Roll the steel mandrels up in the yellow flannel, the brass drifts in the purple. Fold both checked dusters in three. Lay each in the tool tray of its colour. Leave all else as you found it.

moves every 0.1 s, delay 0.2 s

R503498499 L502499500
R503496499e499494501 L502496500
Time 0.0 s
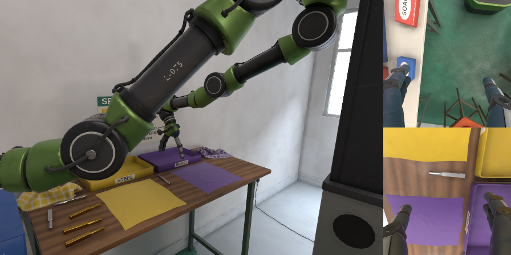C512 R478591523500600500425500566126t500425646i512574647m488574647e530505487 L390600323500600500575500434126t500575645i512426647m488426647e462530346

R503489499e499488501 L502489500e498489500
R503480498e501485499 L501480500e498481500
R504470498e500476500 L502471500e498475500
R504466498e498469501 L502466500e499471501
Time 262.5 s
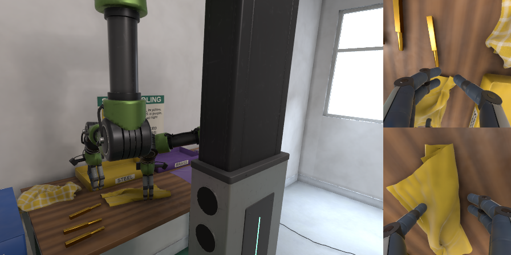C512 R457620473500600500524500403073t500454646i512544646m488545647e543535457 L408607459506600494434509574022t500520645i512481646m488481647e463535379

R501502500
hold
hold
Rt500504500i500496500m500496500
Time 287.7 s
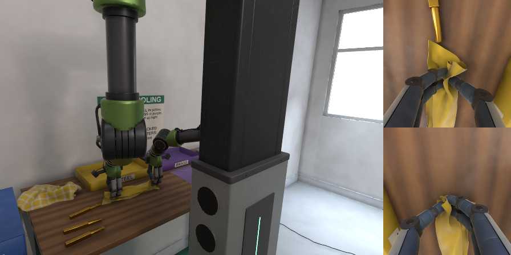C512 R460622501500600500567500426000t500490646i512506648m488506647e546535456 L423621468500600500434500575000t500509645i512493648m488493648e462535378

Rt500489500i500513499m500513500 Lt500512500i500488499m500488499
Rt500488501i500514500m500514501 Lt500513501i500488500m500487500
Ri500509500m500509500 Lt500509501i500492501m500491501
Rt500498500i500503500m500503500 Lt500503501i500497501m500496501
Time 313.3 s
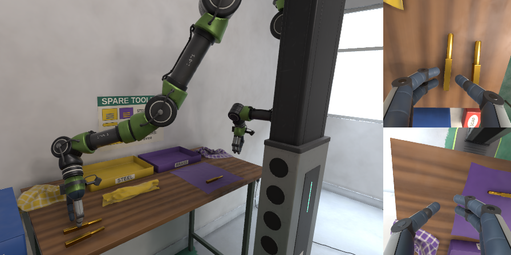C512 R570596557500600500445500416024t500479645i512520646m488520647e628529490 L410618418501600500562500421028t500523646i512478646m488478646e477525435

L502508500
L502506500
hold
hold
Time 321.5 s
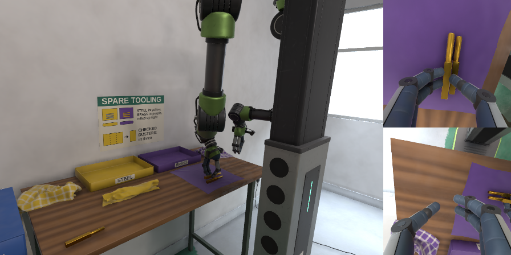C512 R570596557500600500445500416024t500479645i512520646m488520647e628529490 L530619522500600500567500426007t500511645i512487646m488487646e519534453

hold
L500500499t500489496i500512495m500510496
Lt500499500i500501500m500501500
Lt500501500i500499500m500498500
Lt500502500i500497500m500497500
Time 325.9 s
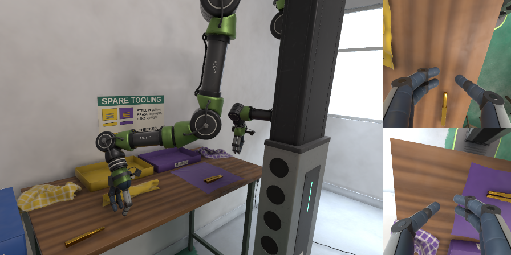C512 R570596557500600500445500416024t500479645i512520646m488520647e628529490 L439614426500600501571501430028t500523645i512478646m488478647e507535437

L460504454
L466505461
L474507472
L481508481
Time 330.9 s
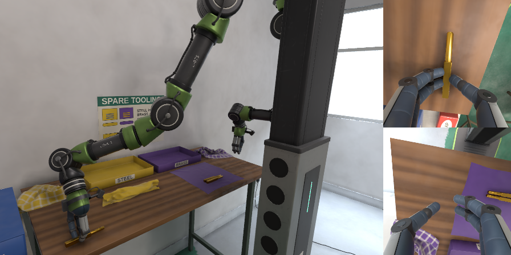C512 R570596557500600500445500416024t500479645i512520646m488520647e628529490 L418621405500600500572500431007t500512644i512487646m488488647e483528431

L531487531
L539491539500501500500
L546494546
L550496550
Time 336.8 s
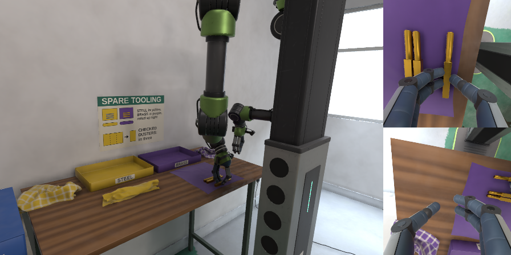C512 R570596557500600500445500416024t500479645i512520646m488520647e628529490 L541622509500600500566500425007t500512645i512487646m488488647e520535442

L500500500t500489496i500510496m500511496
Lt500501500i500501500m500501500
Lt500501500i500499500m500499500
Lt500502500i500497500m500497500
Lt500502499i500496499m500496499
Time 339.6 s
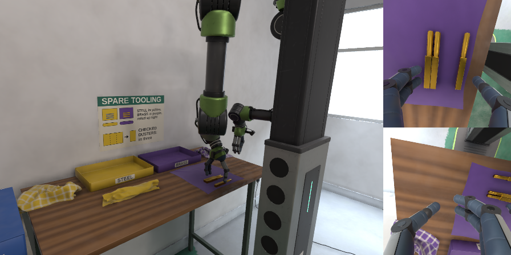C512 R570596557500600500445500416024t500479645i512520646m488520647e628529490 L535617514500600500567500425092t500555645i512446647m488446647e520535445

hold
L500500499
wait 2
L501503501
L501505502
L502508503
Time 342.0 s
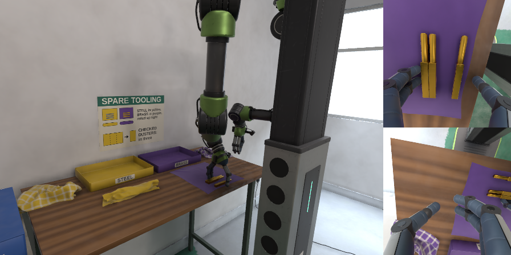C512 R570596557500600500445500416024t500479645i512520646m488520647e628529490 L539622513500600500567500425093t500555645i512445646m488446647e520535446

L508499492
L507500492
L507500492
L507500491i500502500
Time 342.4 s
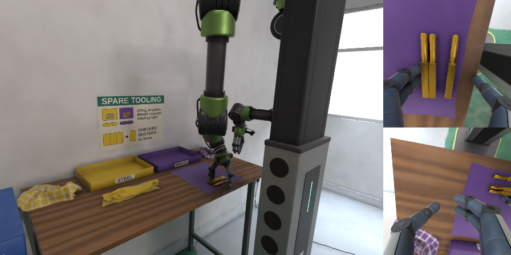C512 R570596557500600500445500416024t500479645i512520646m488520647e628529490 L541622510500600500567500425093t500555645i512445646m488446647e520535443

L506499492
L506499493
L505500495
L504500496
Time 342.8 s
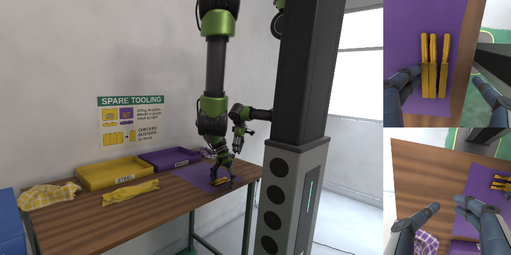C512 R570596557500600500445500416024t500479645i512520646m488520647e628529490 L543621508500600500567500425092t500555645i512446646m488446647e520535441

L502500497i500501501
hold
hold
Li500502500
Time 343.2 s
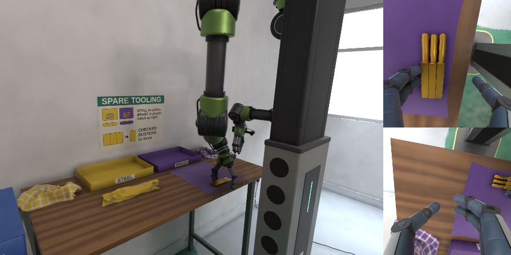C512 R570596557500600500445500416024t500479645i512520646m488520647e628529490 L544622507500600500567500425092t500555645i512446647m488446647e520535441

hold
Lm500501500
hold
R499500500500499500500 L499495500
R498500500500498500500 L496486501500502500500
R496500501500496500500 L493479503502505500500
R494500502500494500500 L489475504505508499500
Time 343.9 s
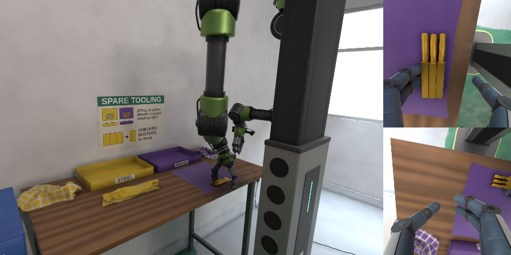C512 R570596557500600500446500416024t500479645i512520646m488520647e628529490 L543620507500600500566500425092t500555645i512447647m488446647e520535440

R492501504500493500500 L487477505508511499500i500499500
R490501504500492500500 L485481505510514499500
R490502504501492500500 L484485504510516500500
R490502504501491500500 L484487504510517501500
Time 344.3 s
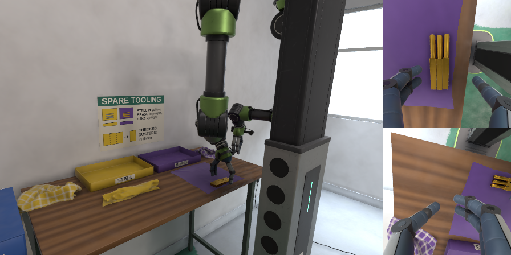C512 R568596559500600499452499412024t500479645i512520646m488520647e627530491 L540613509502600507558504419092t500555645i512447647m488446647e519535437

R491502504500491500500 L484488503509518502500
R491502504500491500500 L484489503508519503500
R490502504500492500500 L485491502507520504500
R490502503500492500500 L485492502506521505500
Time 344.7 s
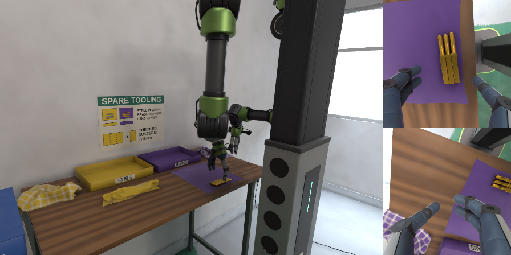C512 R565597560500600500460500408024t500479645i512520646m488520647e626530492 L535610511503599516544513411092t500555645i512446647m488446647e519535433

R490502503500492500500 L485492502506521505500
R491502503500491500500 L484493502505521506500
R491502503501491500500 L484494502504521506500
R490502503501491500500 L485495502504521507500
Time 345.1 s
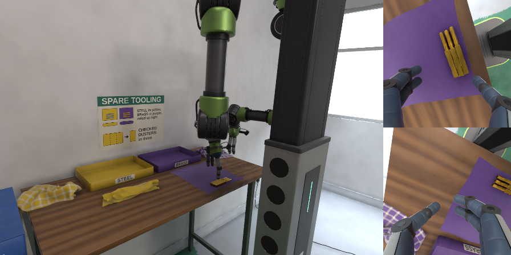C512 R562598561500600500468500405024t500479645i512520646m488520647e624531494 L530607512503597522521521405092t500555645i512446647m488446647e519535431

R490503503500492500500 L486495503503521507500
R490503503500492501500 L486496503502521508500
R492502503500493501500 L488497503501517506500
L492498501500511504500
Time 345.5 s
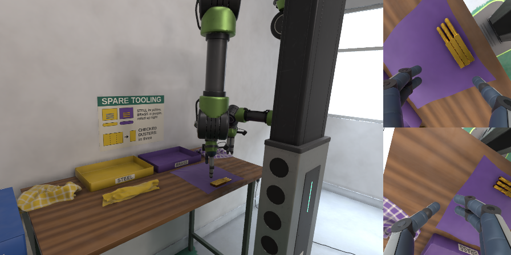C512 R559599563501600500477500403024t500479645i512520646m488520647e623532495 L525605513502597526497526403092t500555645i512446647m488446647e519535431

L497499500
hold
hold
hold
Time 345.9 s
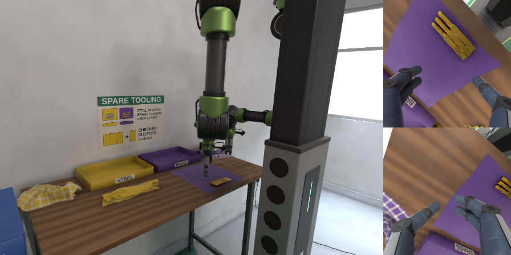C512 R557599564500600500482500402024t500479645i512520646m488520647e622532495 L523605514502597526484526405092t500555645i512446647m488446647e519535431

R497501500500498500500t500496500i500504500m500504500 L496499501500506502500t500491500i500508500m500508500
R494502501500495500500 L492499503499511504500t500488500i500511500m500512500
R491503502500493500500t500497500m500503500 L489499505499516506500t500488500i500511500m500512500
R491503503500492500500 L488499505498517506500t500488500i500511500m500512500
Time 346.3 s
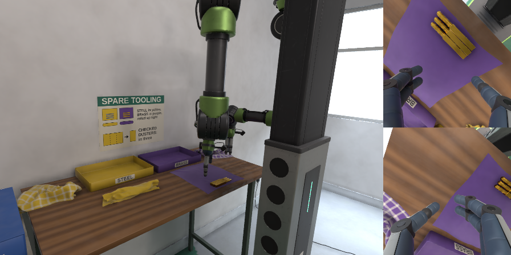C512 R556600564500600500484500401030t500476645i512523646m488523647e622532495 L522605514501597525479525405079t500548646i512452647m488452647e519535432

R491503503500492500500 L488499506497518506500t500488500i500512500m500512500
R491503502500492500500 L489499506497518505500t500488500i500512500m500512500
R490503502500491500500 L489500507496518505500t500488500i500512500m500512500
R490503502500491500500 L489500506495519505500t500497500i500502500m500502500
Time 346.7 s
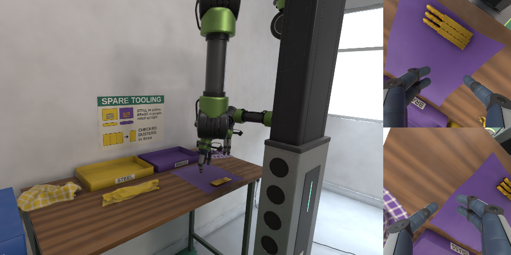C512 R553601565500600500493500400032t500475645i512524647m488524647e620532497 L518605516500597523460521411050t500534646i512466647m488467647e519535434

R489503502500491500500 L489500506494519505500t500489497i500509498m500509498
R489503502500491500500 L489500506494520504500t500499500i500502500m500501500
R489503502500490500500 L489500507493520504500t500491497i500508498m500508498
R488503502501490501500 L488500506493520503500t500501502i500502501m500501501
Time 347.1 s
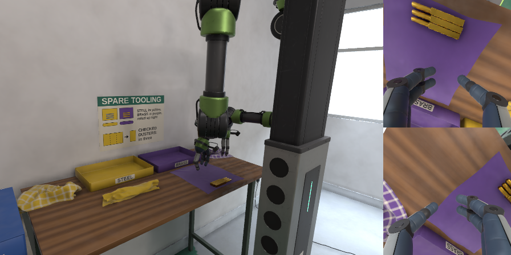C512 R550602566500600500503500400032t500475645i512524647m488524647e619533498 L515605519499599517441513420033t500524644i512474646m488475646e519535438

R488503501501490500500 L489500507492520502500t500495499i500504499m500504499
R488503501501489500500 L489500507491521501500t500503501i500499501m500498501
R487503501500489500500 L489501507490521501500m500499501
R487503501500489501500 L489500507491521501500t500503501
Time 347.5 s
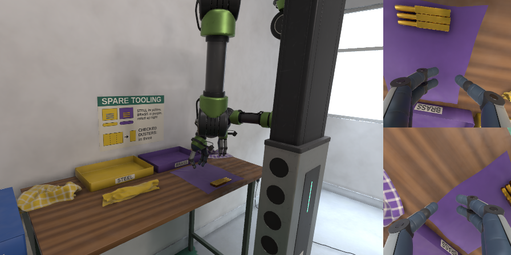C512 R546603567501600500514500401032t500475645i512524647m488524647e617533499 L511605521500600509424506435027t500522644i512477646m488477646e519535442

R487503501500489501500 L489501506494521501500
R487504501500489500500 L490501506497521500500
R487504500500489500500 L490501506499521500500
R487504500500489500500 L490501506500521500500
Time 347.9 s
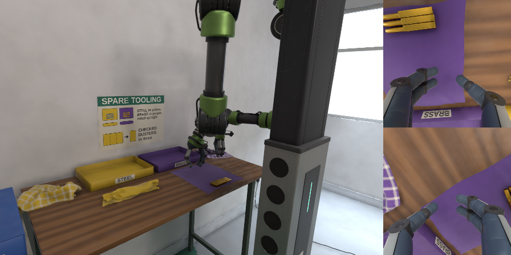C512 R542604568500600500526500403032t500475645i512524647m488524647e615534501 L507606523500600500411500454032t500525645i512476647m488476647e520535446

R487504500500489500500 L490501506500520501500
R487504501500489500500 L490501506500520501500
R488504501500489501500 L490501506500520500500
R488505501500489501500 L490501506501520500500
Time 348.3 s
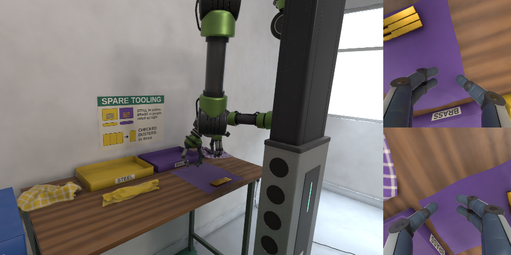C512 R537606568501600500538500407032t500475645i512524647m488524647e613534502 L504606525500600500403500475032t500525645i512476647m488476647e519535445

R489505500500490501500 L491501506501519500500
R488505500500490500500 L491501506501519500500
R489505500500490500500 L491502506500519500500
R489505500500491500500 L491502506500519500500
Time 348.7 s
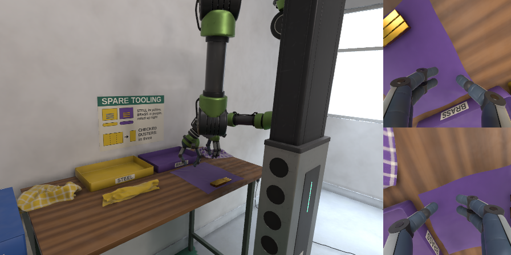C512 R534608568500600500548500412032t500475645i512524647m488524647e611535504 L501606528500600500400500497032t500525645i512476647m488476647e519535444

R490506500500491500500 L491502507501519501500
R491506500500492500500 L491502507501519501500
R492506500500492500500 L491503507501520501500
R492507499500493501500 L491504508500522500500
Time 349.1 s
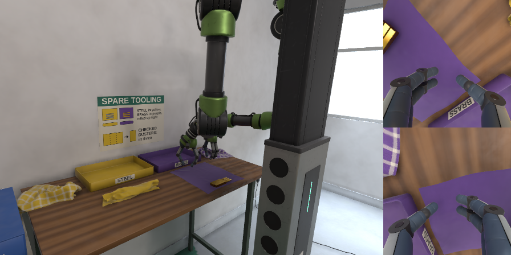C512 R530610569500600500557500418032t500475645i512524647m488524647e609535506 L498607530500600500402500518032t500525645i512476647m488476647e519535442

R493508499500494501500 L490505508500524500500
R493508499500494500500 L490506509501525500500
R495508500500495500500 L490507509501526500500
R495508500500496500500 L490509508501525500500
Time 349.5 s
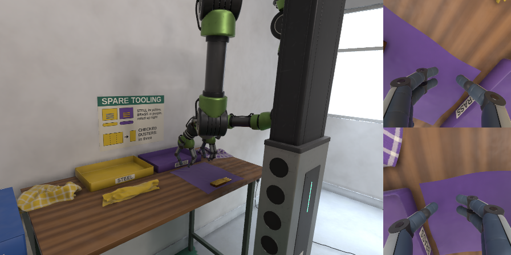C512 R528612569500600500563500422032t500475645i512524647m488524647e607535507 L495609533500600499409500542032t500525645i512476647m488476647e519535442

R497509499500497500500 L491510507501524500500
R498509499501497500500 L492512506501521500500
R499511499 L494514505501518500500
R499512499 L495515504501514501500
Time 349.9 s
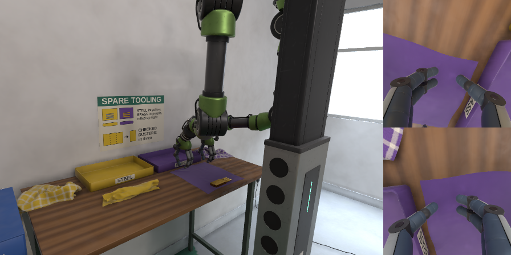C512 R526616569501600500566500425032t500475645i512524647m488524647e605535508 L492613536500600500425501566032t500525645i512476647m488476647e518535442

R500514500 L497517503500510501500
R500515499 L498518501
R500513500 L499518500
R501510499 L500517499
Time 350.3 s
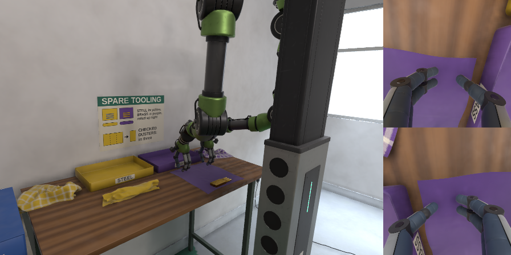C512 R526620569500600500567500426032t500475645i512524647m488524647e604535509 L491618537500600500433500574032t500525645i512476647m488476647e518535444

L501512499
R501502499
hold
hold
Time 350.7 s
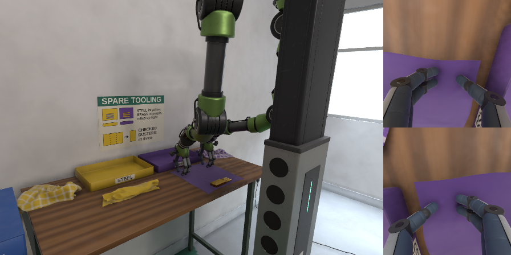C512 R526622569500600500567500426032t500475645i512524647m488524647e603535509 L491622537500600500433500574032t500525645i512476647m488476647e518535445

hold
R502500498t500505500i500495500m500495500 L502500498t500495500i500505500m500505500
R503500496 L503500496
R505500494t500505500i500495500m500495500 L505500495t500495500i500505500m500505500
R505500493t500505500i500495500m500495500 L505500494t500495500i500505500m500505500
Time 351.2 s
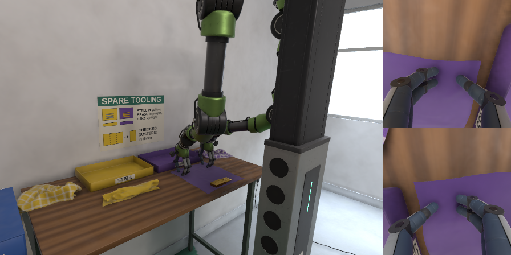C512 R526622569500600500567500426027t500477646i512522647m488522647e604535509 L491622537500600500433500574027t500523645i512478647m488478647e518535445

R506500494t500505500i500495500m500495500 L505500494t500495500i500505500m500505500
R506500494t500505500i500495500m500495500 L505500493t500495500i500505500m500505500
R506500494t500505500i500495500m500495500 L506500493t500495500i500505500m500505500
R505500494t500505500i500495500m500495500 L506500493t500495500i500505500m500505500
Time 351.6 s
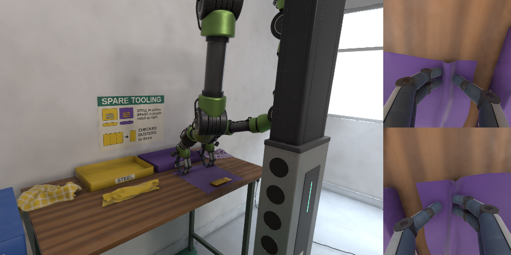C512 R528622567500600500567500426015t500483645i512516647m488516647e606535508 L492622536500600500433500574015t500517645i512484647m488484647e518535443

R504500495t500505500i500495500m500495500 L505500495t500495500i500505500m500505500
R503500496t500505500i500495500m500495500 Lt500495500i500505500m500505500
Rt500505500i500495500m500495500 L502500498t500495500i500505500m500505500
Rt500505500i500495500m500495500 Lt500495500i500505500m500505500
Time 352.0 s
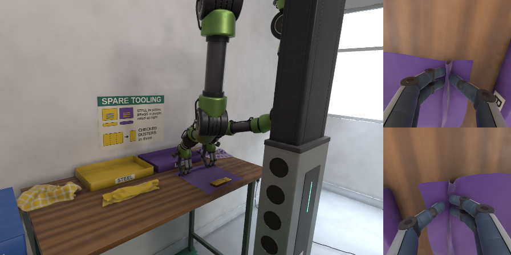C512 R529622566500600500567500426004t500489645i512510647m488510647e607535507 L494622534500600500433500574003t500511645i512490647m488490647e519535441

Rt500505500i500495500m500495500 Lt500495500i500505500m500505500
Rt500505500i500495500m500495500 Lt500495500i500505500m500505500
Rt500506500i500494500m500494500 Lt500499499i500506499m500506499
Rt500511495i500492496m500491496 Lt500489495i500509496m500509496
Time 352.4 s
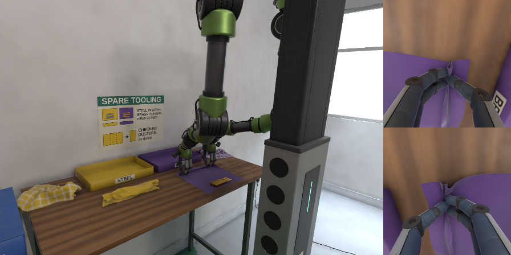C512 R529622565500600500567500426000t500493646i512506647m488506647e607535507 L494622534500600500433500574000t500507646i512494647m488494647e519535441

Rt500521488i500483491m500483491 Lt500479489i500516492m500517492
Rt500528482i500477487m500476487 Lt500472483i500521488m500521488
Ri500478488
hold
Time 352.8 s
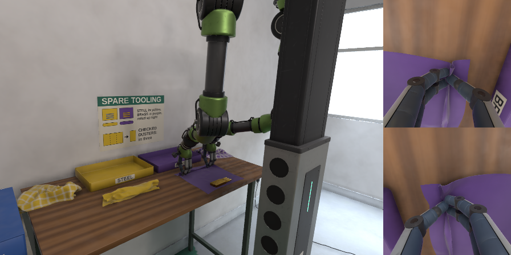C512 R529622565500600500567500426000t500495646i512504647m488505648e607535507 L494622534500600500433500574000t500506646i512496647m488496647e519535441

Lt500474484
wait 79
R503495497 L502494496
R505488494 L505487493
R509477490 L509477490
